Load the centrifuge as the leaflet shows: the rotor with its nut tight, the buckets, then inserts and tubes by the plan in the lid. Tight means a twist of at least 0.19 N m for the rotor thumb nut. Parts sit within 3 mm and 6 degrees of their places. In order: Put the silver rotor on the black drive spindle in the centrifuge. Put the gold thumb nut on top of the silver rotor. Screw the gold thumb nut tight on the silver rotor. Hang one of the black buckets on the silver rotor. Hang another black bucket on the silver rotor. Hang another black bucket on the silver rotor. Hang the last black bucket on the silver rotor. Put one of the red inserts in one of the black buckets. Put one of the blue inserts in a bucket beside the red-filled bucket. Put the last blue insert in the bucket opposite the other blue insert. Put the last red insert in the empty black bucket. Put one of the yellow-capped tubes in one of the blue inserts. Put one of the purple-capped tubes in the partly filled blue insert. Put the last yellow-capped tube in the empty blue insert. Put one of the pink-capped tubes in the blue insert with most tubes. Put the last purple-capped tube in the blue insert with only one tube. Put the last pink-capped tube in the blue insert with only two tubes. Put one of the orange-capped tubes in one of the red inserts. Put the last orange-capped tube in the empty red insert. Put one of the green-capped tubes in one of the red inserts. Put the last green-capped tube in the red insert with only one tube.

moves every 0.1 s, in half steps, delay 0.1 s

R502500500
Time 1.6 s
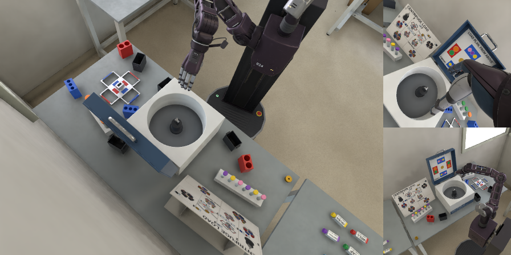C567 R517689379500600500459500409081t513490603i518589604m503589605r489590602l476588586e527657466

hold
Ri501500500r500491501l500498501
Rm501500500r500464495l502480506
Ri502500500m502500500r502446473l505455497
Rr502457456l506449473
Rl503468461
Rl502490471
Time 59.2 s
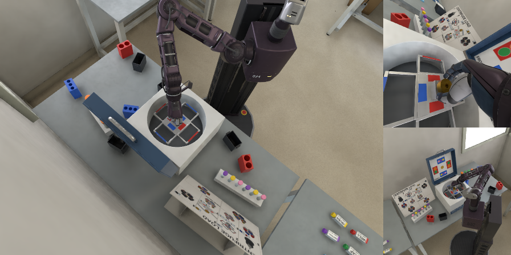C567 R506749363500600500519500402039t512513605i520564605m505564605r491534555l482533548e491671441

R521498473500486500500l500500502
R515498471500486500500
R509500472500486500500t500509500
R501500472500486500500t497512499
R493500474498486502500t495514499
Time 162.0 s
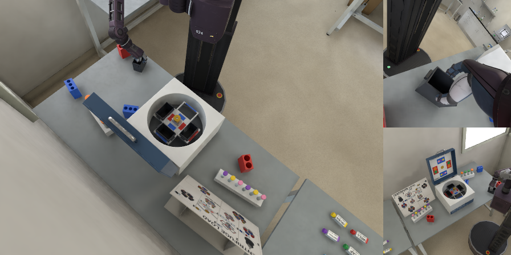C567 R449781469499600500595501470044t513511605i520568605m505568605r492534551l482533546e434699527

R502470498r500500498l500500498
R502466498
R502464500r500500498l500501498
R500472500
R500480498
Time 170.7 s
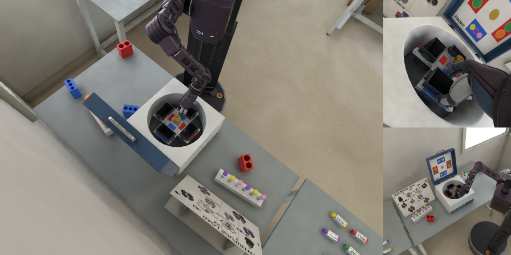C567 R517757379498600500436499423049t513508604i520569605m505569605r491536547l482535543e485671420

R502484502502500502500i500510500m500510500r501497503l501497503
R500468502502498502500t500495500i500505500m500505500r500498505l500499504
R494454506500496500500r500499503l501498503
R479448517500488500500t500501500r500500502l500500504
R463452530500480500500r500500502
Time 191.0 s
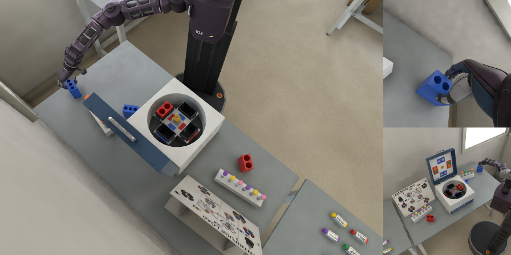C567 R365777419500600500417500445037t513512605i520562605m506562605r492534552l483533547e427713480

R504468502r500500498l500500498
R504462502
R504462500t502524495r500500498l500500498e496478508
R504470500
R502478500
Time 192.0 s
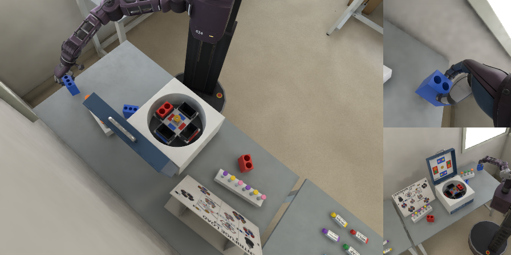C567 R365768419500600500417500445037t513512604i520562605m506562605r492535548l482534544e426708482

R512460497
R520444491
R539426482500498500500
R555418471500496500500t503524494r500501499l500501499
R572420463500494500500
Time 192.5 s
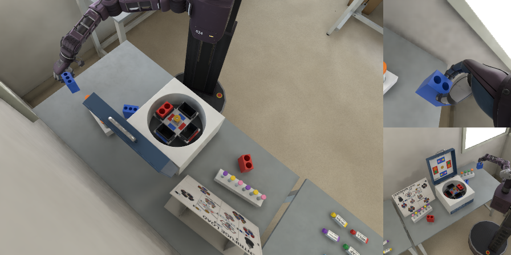C567 R371755415500600500417500444037t513512604i520562605m506562605r492535548l482535543e425703487

R582426456500494500500
R590434452500494498500
R597438449500494498500
R601444447500494498500
R603450447502494500500e502484466
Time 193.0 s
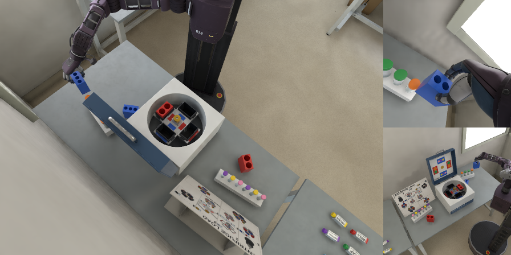C567 R392739404500600500420500440037t514512604i520562605m506562605r492536547l482535543e425699485

R603458445502494500500e504482458
R605460443500494500500
R605466443500494498500
R605468445500494498500
R607472445500494500500
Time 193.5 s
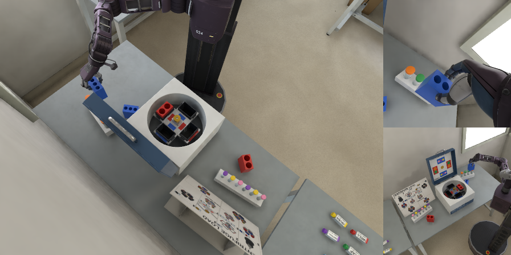C567 R417731390500600500423500436037t514512604i520562605m506562605r492536547l482535543e427696473

R609474443500492500500e525414439
R607476443e533408435
R605476445500494500500e541418434
R607484445502494500500e549436428
R609486445500492500500e560432427
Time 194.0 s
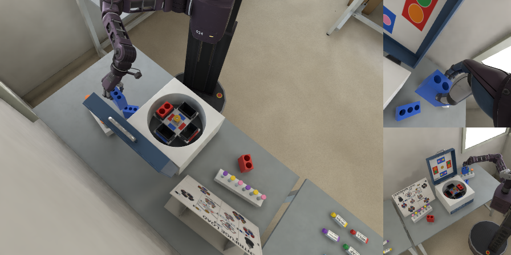C567 R442726376500600501426500432037t514512604i520562605m506562605r492536547l482535543e436678456

R609488445500494500500e570434427
R609490443500494500500e577440430
R609492443500494500500e577462430
R607496443500492500500e573486433
R605504445500492500500e571504435
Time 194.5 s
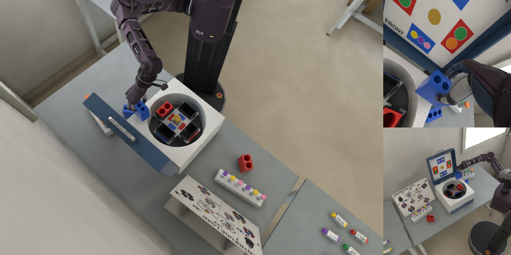C567 R468724362499600501430500429037t514512604i520562605m506562605r492536547l482535543e454666438

R603508447500492500500e573510439
R594514452498494500500e569516445
R580518458498494500500e560520455
R562526469e548522464
R543528478500496500500
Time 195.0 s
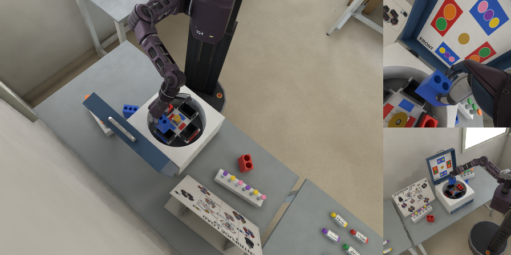C567 R489729351499600501434501425037t514512604i520562605m506562605r492536547l482535543e470670426

R525526489
R512518497
R504508500498500500500
hold
hold
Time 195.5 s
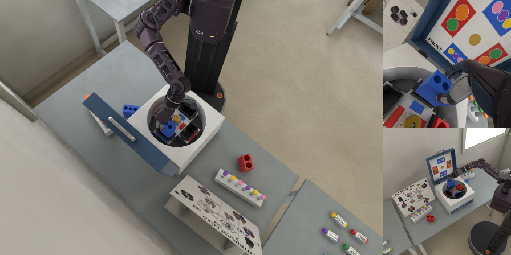C567 R492733349500600501435500424037t514512604i520562605m506562605r492536547l482535543e472673424

hold
hold
hold
R502498504
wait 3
R502498500500498502500
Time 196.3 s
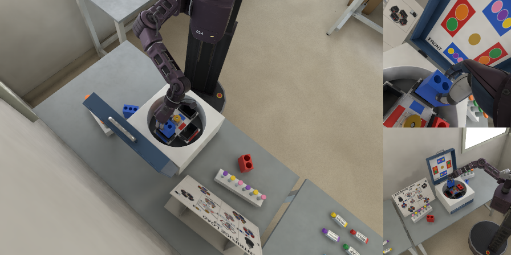C567 R491733349500600501435500424037t514512604i520562605m506562605r492536547l482535543e472673424

R502502500500494502500t501524495m499488496
R502506500
R500508500
R502510500
R502514502
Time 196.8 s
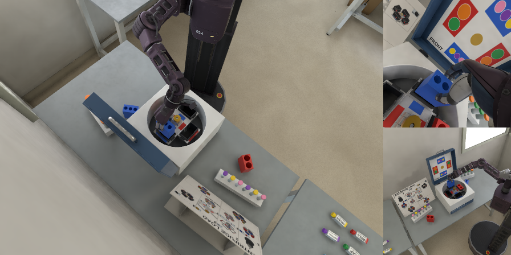C567 R491735349499600501437500423037t514512604i520562605m505561605r492536547l482535543e471674424

R504520502
R504528502
R504544500
R502556500
R502558500e508526490
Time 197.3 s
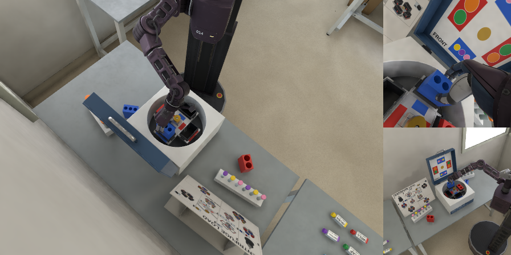C567 R491744349499600501437500423037t514512604i520562605m505561605r492536547l482535543e471679422

R502550500e508522492
R504534500e504522494
R504520502e496522498
R502510502e492522500
R502506502e494516500
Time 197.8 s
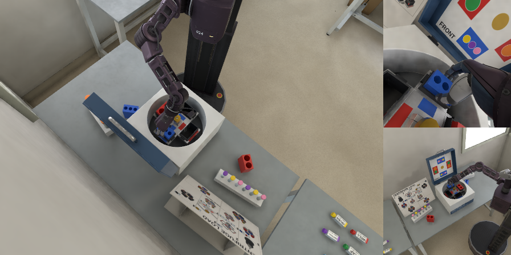C567 R491753349499600501437500423037t514512604i520562605m505561605r492536547l482535543e472685421

Re496510500
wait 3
Rt500518497i499491498m500491497
Rt500506499i500497499m500497499
R502496502t500499500i500501500m500501500
R502494502t500497500i500503500m500503500
R502488500t500495500i500505500m500505500
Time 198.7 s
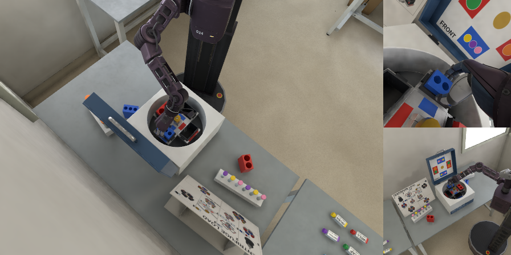C567 R491753349499600501437500423040t514510604i520563605m505563605r492536547l482535543e471686421

R502482502t500487500i500515500m500515500r500500503l500499503
R500474504t499491500i500513500r500499503
R495470512500498500500t499495500m500509500r500498506l501498505
R483466527500494500500t499501500r500500503l500499502
R468466547500488500500r500500503
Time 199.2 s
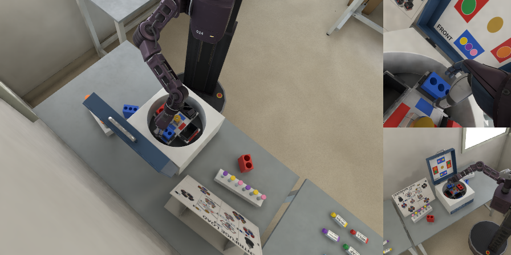C567 R491748350499600501437500422065t513500605i520577605m505577605r492534552l482534547e468682423

R447468566500484500500r500500502l500500501
R432470577500482500500r500499503e410466574
R418478582500482500500l501499503e408472586
R412484582500482500500e409484596
R406496578502480498500e413498602
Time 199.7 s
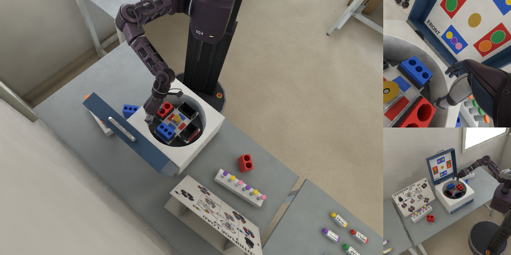C567 R475741366499600499448499414064t513501605i520578605m505577605r492534555l482533549e447675441

R405508572502476498500e421512604
R407528566502474498500e431528599
R415546558500472500500e440552593
R428568547500468500500e454562574
R442584537500466500500
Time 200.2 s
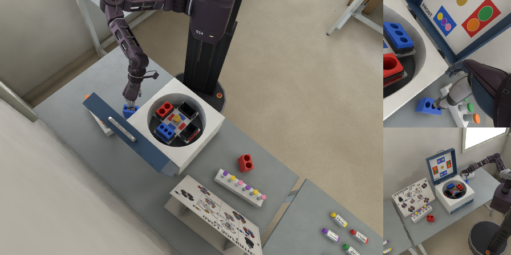C567 R453747382500600500468500405064t512501605i520578605m505577605r492534555l482532550e431683464

R463592524500468500500e483560529
R481586515500474500500e491552512
R492576508500482500500e498540498
R498560506500490500500e500530494
R502540504
